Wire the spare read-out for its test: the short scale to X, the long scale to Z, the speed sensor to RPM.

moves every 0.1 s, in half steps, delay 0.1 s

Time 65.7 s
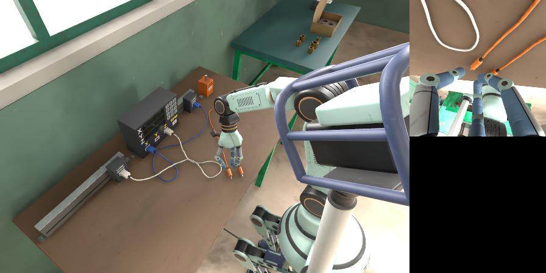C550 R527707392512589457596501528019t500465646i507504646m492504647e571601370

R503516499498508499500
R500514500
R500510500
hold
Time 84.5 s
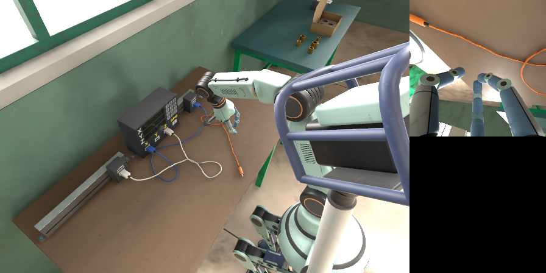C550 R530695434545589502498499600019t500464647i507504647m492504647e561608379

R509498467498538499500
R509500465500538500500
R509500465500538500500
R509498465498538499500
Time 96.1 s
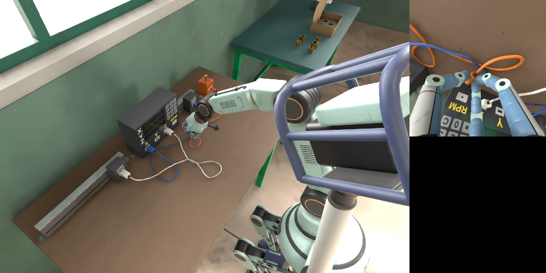C550 R481711440465590526441500419006t500476644i504500644m494499645e560608377

R489504509
R489506507
R492504504
R496502501
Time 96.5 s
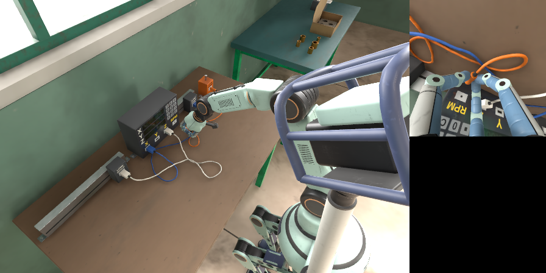C550 R478712442463589525445501417006t500476644i504500644m494499645e558609379

R498500499500498500500
hold
hold
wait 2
R491490501
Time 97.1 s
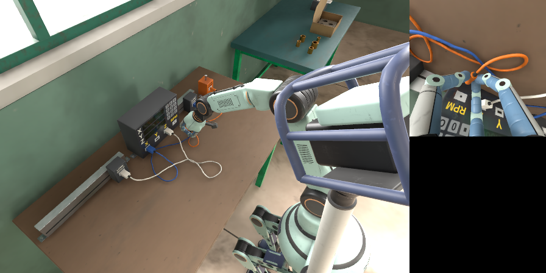C550 R478712441463589525446500416006t500476644i504500644m494499645e558609380

R482480505
R477478505497502501500
R477480507
R478488510
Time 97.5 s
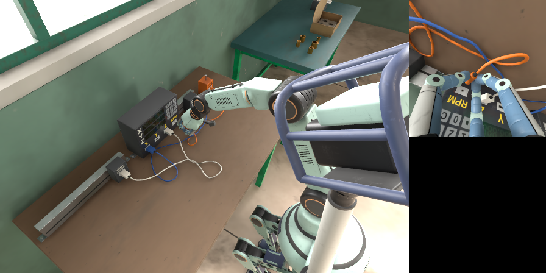C550 R475709442463589524445500416006t500476644i504500644m494499645e557610380

R482496509
R487500508
R491500508
R491500508
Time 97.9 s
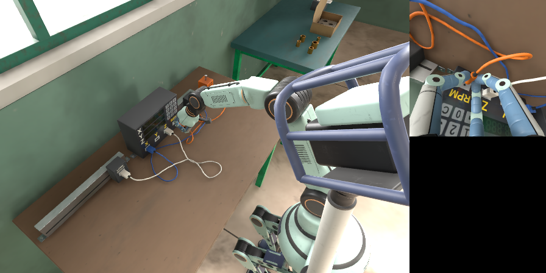C550 R471707444462590524445499417006t500476644i504500644m494499645e555612381

R491500508
R492500506
R490500505
R486500510
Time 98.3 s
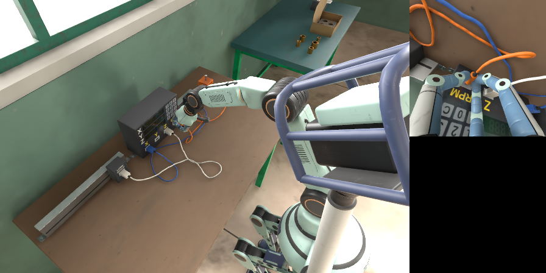C550 R469707445463590524445499417006t500477644i504500644m495499645e554613382

R483500513t500520490i470486474m531486473
R481502513t500523488i467484470m534484468
R479500514t500526486i464483465m535483464
hold
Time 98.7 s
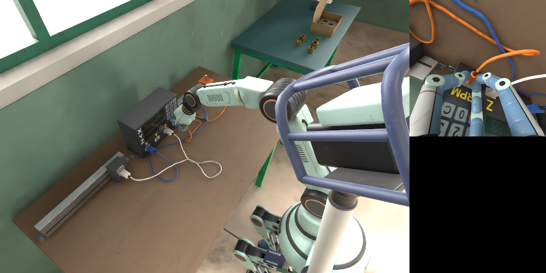C550 R467707447463590524445499417006t500477644i505500645m496499645e552615384

R487502508
R487500508501498503500
hold
hold
R492500504
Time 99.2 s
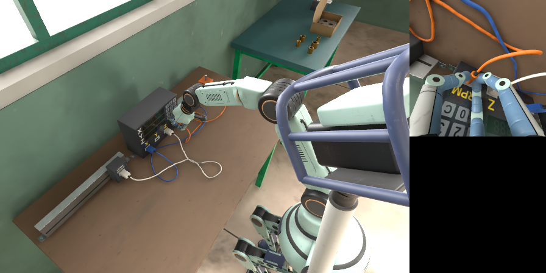C550 R466707447463590524445499417005t500478643i506500645m497500645e552615384

R497500501i463482464
R500502500
R503500499
hold
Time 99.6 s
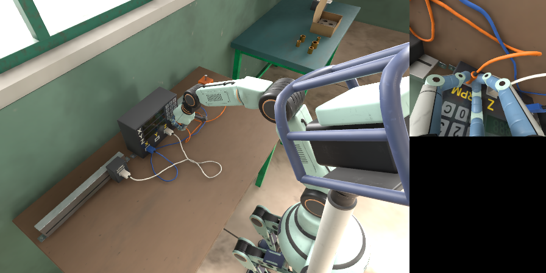C550 R466707447462589524445499417005t500478643i505500645m496500645e552614384

Rt500523488i466483468m534484467
Rt500517492i471486476m528487475
Rt500516493i473487478m527487477
Rt500499499i489497494m510497493
Rt500486500i502504502m498504501
Rt500482499
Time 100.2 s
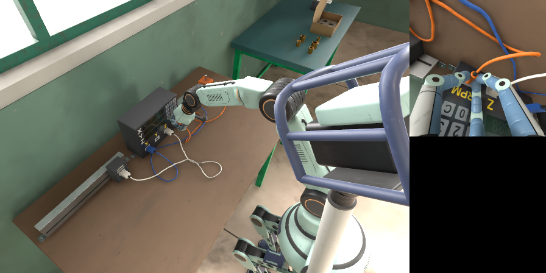C550 R466707447462589524445499416008t500475644i505500645m494500646e552614383

Rt500483499
Rt500497502
Rt500504503
Rt500506503
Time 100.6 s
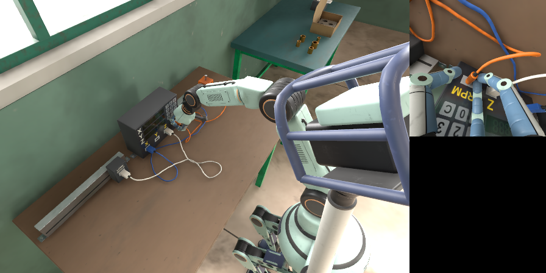C550 R467707447462589524445499416022t500460644i507504647m493503647e553614383

hold
hold
hold
R508486494499500497500t500507500i512507500m488508500
R519470487t500496501i527516500m473516500
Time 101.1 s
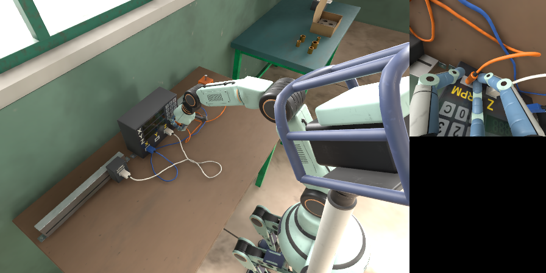C550 R467707447462589524445499416019t500465646i507504647m493504647e553614383

R534456486497500495500t500489500i530518499m470518500
R546448488494500492500i522513499
R556442489492500491500
R564440491493500489500
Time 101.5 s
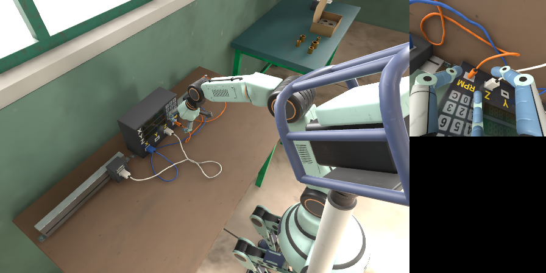C550 R474698444465591522445499416066t500457647i535520647m465520647e558609380

R570440493494500487500
R566444496492500487500
R561450499493500489500
R553460498494500492500
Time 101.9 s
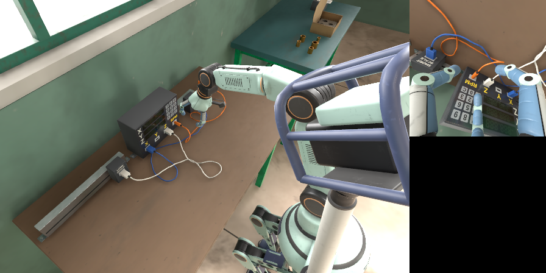C550 R488686443473595517445499416074t500455646i539522646m461523647e567604374

R542470499496500494500
R531478502
R520486502499500497500
R513492500
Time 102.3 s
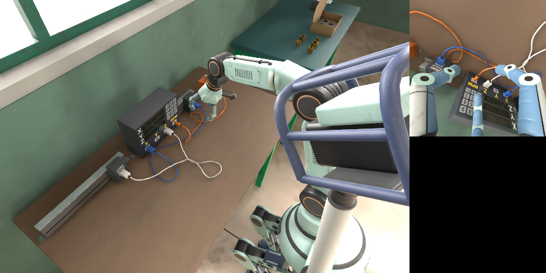C550 R498678443476596514445499416074t500455646i539523646m461523647e571601371

R506496500
hold
R500498500
hold
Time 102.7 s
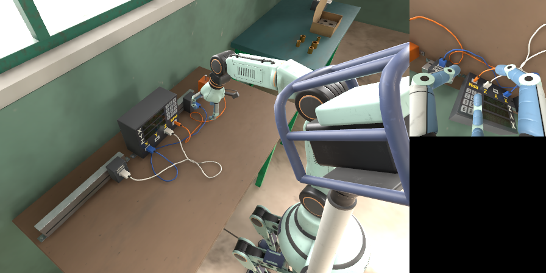C550 R500677443477596514445499416074t500455646i539523646m461523647e572601371

R500500500
hold
hold
hold
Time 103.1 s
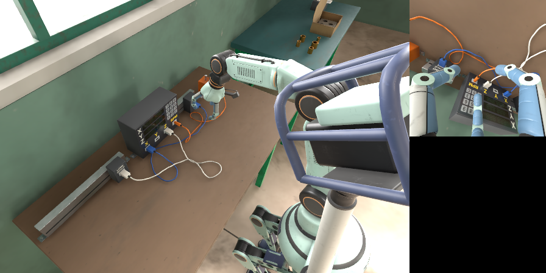C550 R500677443477596514445499416074t500455646i539523646m461523647e572601371

hold
hold
hold
hold
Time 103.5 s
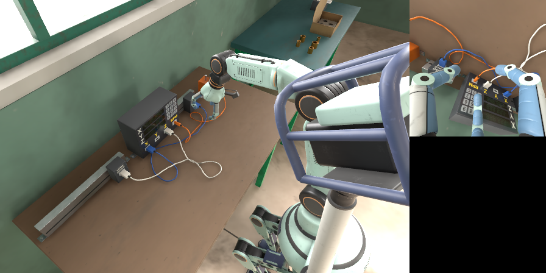C550 R500677443477596514445499416074t500455646i539523646m461523647e572601371

done
